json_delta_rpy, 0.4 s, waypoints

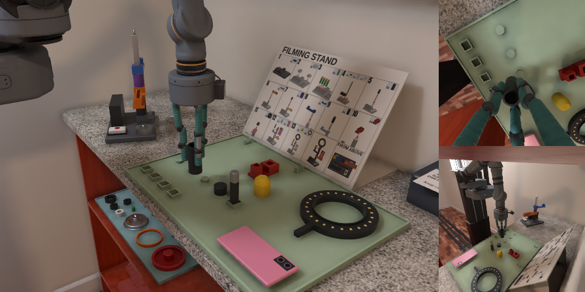R 428 -91 967, 0 0 -100, 96 30 0, 31. Camera -2 -810 1386, 52 74 -43, 82 -57 -1

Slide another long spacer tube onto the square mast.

{"arm": {"position": {"x": 15.1, "y": 108.9, "z": 115.1}, "rotation": {"roll": 0.1, "pitch": -0.1, "yaw": -3.2}, "grip": 0.18}}
